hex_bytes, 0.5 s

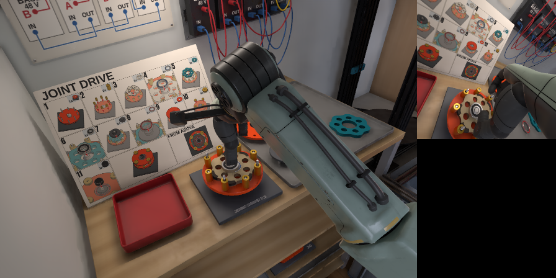R 1 377 441, 0 100 3, -6 -3 100, 28, tips 22 23 129, 22 90 131, 8 52 90, -13 48 80. Base. Camera 504, -7 62 78, 99 11 0

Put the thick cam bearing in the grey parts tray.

8027F8A09800800800C01800800800800800800800800800800800800800800800
